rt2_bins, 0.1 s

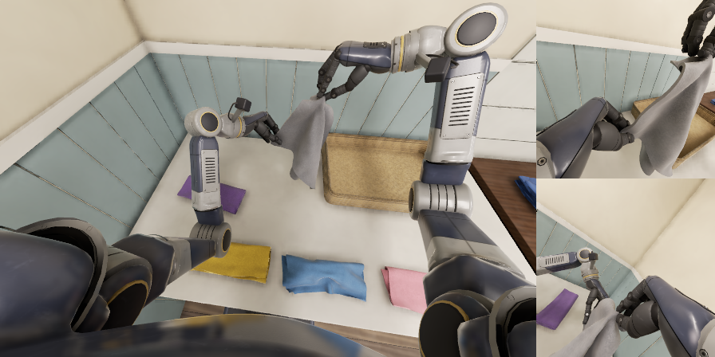R 532 -62 432, 9 49 -87, 22 84 50, 0, tips 16 34 124, 23 48 125, 4 46 124, -12 47 122, -28 49 109. L 533 35 272, -2 -73 -68, -99 11 -9, 0, tips 15 -38 126, 21 -53 126, 4 -52 126, -12 -47 122, -28 -49 110. Base. Head 8 55. Camera 106 9 662, 57 8 -82, 14 -99 0

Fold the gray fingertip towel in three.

0 130 127 128 128 128 118 255 128 128 128 128 128 128 128 128 128 128 128 128 128 128 128 130 131 130 133 124 131 255 128 128 128 128 128 128 128 128 128 128 128 128 128 128 128 128 128 128 128 128
